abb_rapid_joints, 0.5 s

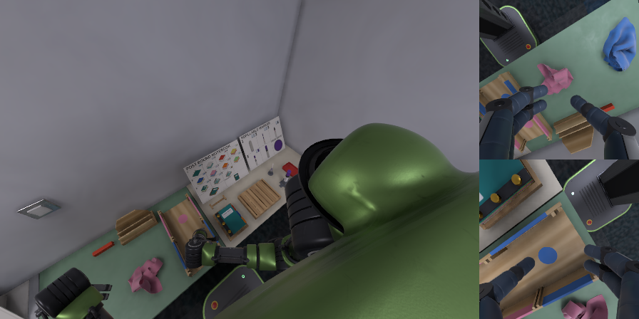R joints -49 -11 99 -40 -81 -99, 348 -25 909, 0 -1 -100, -87 49 -1, 66, tips 0 -42 141, 12 42 143, -12 41 143. L joints 13 -11 129 -26 -87 -143, 402 342 1085, 0 0 -100, 57 82 0, 32, tips 0 25 145, 12 -24 147, -12 -24 147. Torso joints 813. Base. Head -39 50. Camera 92 -47 1814, 50 -40 -77, -62 -78 0
T_ROB_R: MoveAbsJ [-48.5,-10.8,99.1,-39.9,-80.8,-98.6], vmax, fine, tool0;
T_ROB_R: g_MoveTo 66.2;
T_ROB_R: Set_thumb [0.0,-42.0,141.3];
T_ROB_R: Set_index [11.5,41.5,142.6];
T_ROB_R: Set_middle [-11.5,41.2,142.9];
T_ROB_L: MoveAbsJ [12.5,-10.8,129.0,-25.8,-86.7,-143.3], vmax, fine, tool0;
T_ROB_L: g_MoveTo 31.5;
T_ROB_L: Set_thumb [0.0,24.5,145.1];
T_ROB_L: Set_index [11.5,-24.0,146.9];
T_ROB_L: Set_middle [-11.5,-24.2,146.8];
Set_torso [812.9];
Set_base [0.0,0.0,0.0];
Set_head [-38.7,50.0];

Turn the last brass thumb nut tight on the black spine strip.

T_ROB_R: MoveAbsJ [-51.3,-10.2,99.3,-39.4,-80.7,-99.2], vmax, fine, tool0;
T_ROB_R: Set_thumb [0.0,-42.6,141.5];
T_ROB_R: Set_index [11.5,41.5,142.7];
T_ROB_R: Set_middle [-11.5,41.1,142.9];
T_ROB_L: g_MoveTo 31.7;
T_ROB_L: Set_thumb [0.0,24.6,145.0];
T_ROB_L: Set_index [11.5,-23.8,146.9];
T_ROB_L: Set_middle [-11.5,-24.1,146.9];
Set_base [0.1,0.1,0.0];
